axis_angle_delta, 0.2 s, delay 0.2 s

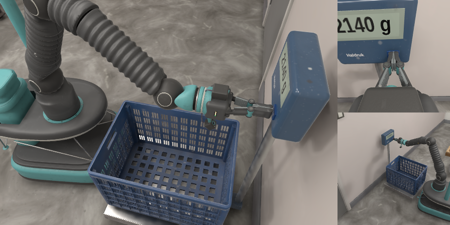R 800 -286 735, 98 -18 0, -18 -98 1, 0. Camera 625 -667 1164, -9 64 -76, 100 9 -3

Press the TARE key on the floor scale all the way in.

position: 1.4 -0.2 0.0; gripper: 0.0
